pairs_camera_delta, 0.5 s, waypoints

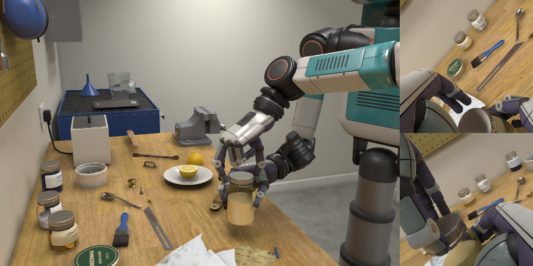R 86 144 769, -29 59 -76, -95 -9 29, 53, tips 16 11 124, 19 79 123, 3 78 124, -13 77 120, -27 67 108. L 84 86 751, 6 98 21, 96 -11 24, 61, tips 19 -8 122, 23 -86 123, 5 -83 122, -8 -30 68, -18 -30 61. Camera 445, 1 -96 -28

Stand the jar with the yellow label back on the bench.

R: position x=+0 y=+0 z=+1 rotation rx=+0.1 ry=-0.4 rz=-0.3 grip=-15 thumb thumb_x=+1 thumb_y=+54 thumb_z=-24 index index_x=+1 index_y=-35 index_z=-8 middle middle_x=+2 middle_y=-21 middle_z=-6 ring ring_x=+1 ring_y=-8 ring_z=-1 little little_x=+0 little_y=-1 little_z=+0 | L: position x=+0 y=-1 z=+1 rotation rx=+0.0 ry=+0.1 rz=+0.2 grip=+2 thumb thumb_x=-4 thumb_y=+0 thumb_z=+0 index index_x=+0 index_y=-1 index_z=+0 middle middle_x=+1 middle_y=-4 middle_z=+0 ring ring_x=-1 ring_y=-2 ring_z=+6 little little_x=+0 little_y=-1 little_z=+6
